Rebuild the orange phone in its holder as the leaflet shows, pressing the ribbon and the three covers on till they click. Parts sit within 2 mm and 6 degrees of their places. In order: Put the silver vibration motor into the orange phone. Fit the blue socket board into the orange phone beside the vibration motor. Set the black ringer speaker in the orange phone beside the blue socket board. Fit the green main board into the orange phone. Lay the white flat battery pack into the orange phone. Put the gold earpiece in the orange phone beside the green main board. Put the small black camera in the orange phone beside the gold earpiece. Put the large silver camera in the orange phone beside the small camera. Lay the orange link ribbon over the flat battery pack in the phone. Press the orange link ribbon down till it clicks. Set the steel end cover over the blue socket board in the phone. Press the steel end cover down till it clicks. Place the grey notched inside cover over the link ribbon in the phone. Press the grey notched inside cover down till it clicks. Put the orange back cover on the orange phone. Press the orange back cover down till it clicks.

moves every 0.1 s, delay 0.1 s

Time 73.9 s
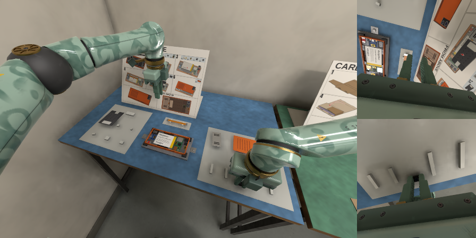C546 R546608284500600500593500462012e610520273 L474581365499600499530501595020e428526310 E508546

R482480515500499500500
R469481526
R459485534500498500500
R453490539500497500500
R453493539
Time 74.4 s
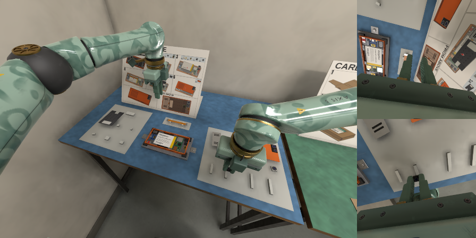C546 R534599294501600500593499464012e599516281 L474581365499600499530501595020e428526310 E508546

R452497540500498501500
R454500539501498501500
R459505534501498500500
R465507529501498500500
R477511520
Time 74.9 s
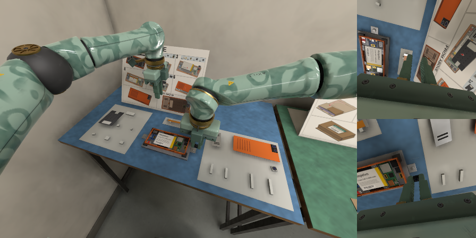C546 R510598314501600499594499467012e574518292 L474581365499600499530501595020e428526310 E508546

R487512512501499501500
R495508505
hold
hold
hold
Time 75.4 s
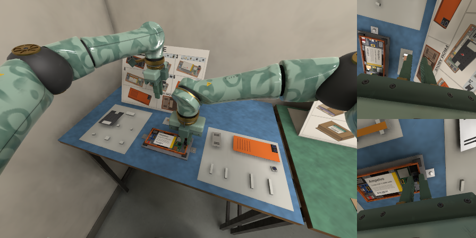C546 R503602320500600500595500469012e566522294 L474581365499600499530501595020e428526310 E508546

R501502500
R501504500
hold
R500502500
hold
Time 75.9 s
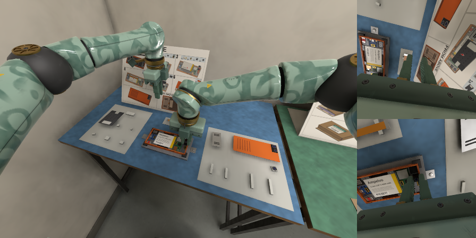C546 R504603320500600500595500469012e567523295 L474581365499600499530501595020e428526310 E508546

R500501499
hold
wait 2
R500499500500500500506
hold
hold
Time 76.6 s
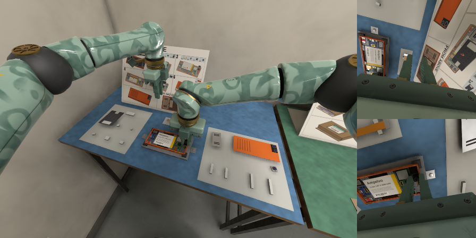C546 R504604320500600500595500469018e566523295 L474581365499600499530501595020e428526310 E508546

hold
R500497499
R500492499
R505488498
R513487495
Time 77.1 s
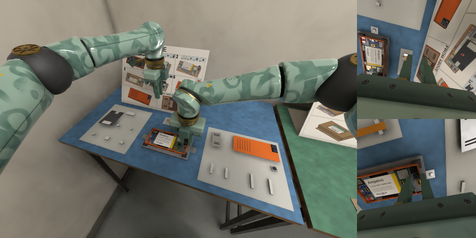C546 R504603320500600500595500469018e567523294 L474581365499600499530501595020e428526310 E508546

R527488491500499500508
R543489486500497500500
R555492482500496500500
R559494481500496500500
R559497480499497499500
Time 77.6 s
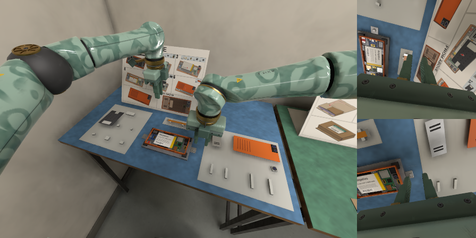C546 R520597315500600501596500472026e583517289 L474581365499600499530501595020e428526310 E508546

R559498480499497499500
R559499481500496499500
R559500481500496499500
R559501480499496499500
R559502480499497499500
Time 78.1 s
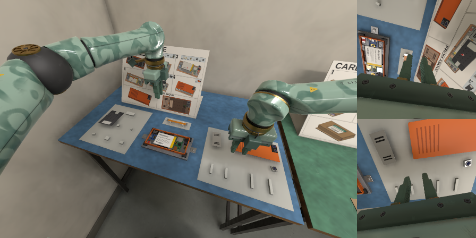C546 R548596306500600501598500478026e610514272 L474581365499600499530501595020e428526310 E508546

R555503482499497499500e536511454
R548504484500497499500e529516458
R538505487e522517466
R527506491499499499500e514515476
R516505495499499499500
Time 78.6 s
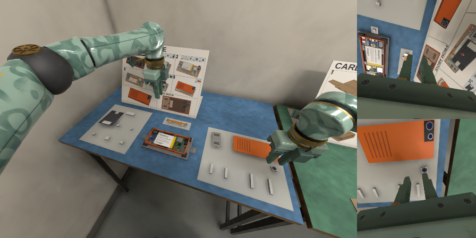C546 R577598297500600501599500484026e627520250 L474581365499600499530501595020e428526310 E508546

hold
hold
hold
hold
R500508500
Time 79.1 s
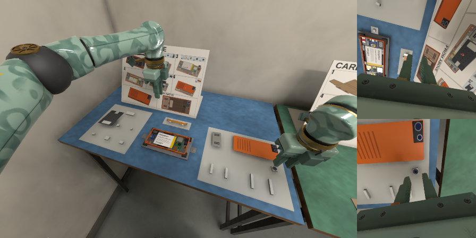C546 R581599296500600500599500485026e629522246 L474581365499600499530501595020e428526310 E508546

R500516500
R499518500
R499515500
R499512500
R499509500
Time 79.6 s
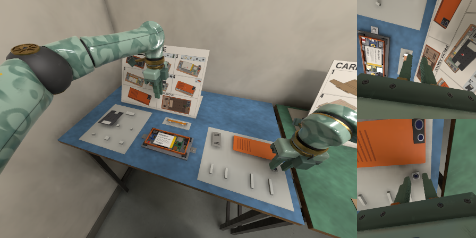C546 R581605296501600500599499485026e628525248 L474581365499600499530501595020e428526310 E508546

R500505500
R500501500500500500488
hold
hold
hold
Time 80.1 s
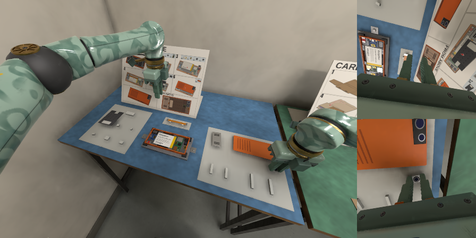C546 R580608296501600499599499485017e628526249 L474581365499600499530501595020e428526310 E508546

R500499499500500500497
R500495499
R498489500
R489484504
R476482508500501500500
R461484514500502500500
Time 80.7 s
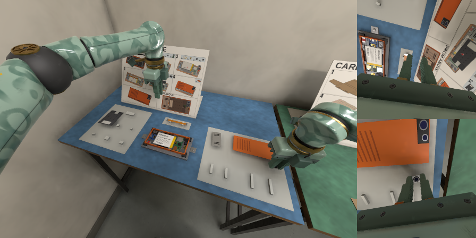C546 R577603298501600500599499484017e627524250 L474581365499600499530501595020e428526310 E508546

R450486519500503500500
R444490521500504500500
R443493521500504501500
R443495521501504501500e458497542
R443496521501504501500e454498539
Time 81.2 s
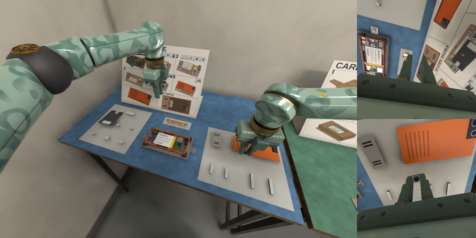C546 R551598307501600499598499478016e612520271 L474581365499600499530501595020e428526310 E508546

R442497521500503501500
R442499522500503501500
R443501522501504501500
R445503521501504500500
R450505518501503500500
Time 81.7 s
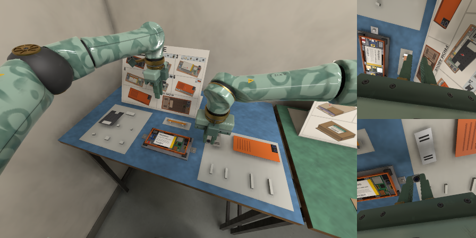C546 R521598318501600499596499472016e587521289 L474581365499600499530501595020e428526310 E508546

R458508515501502501500
R472510511501502501500
R484510507
R493507504
hold
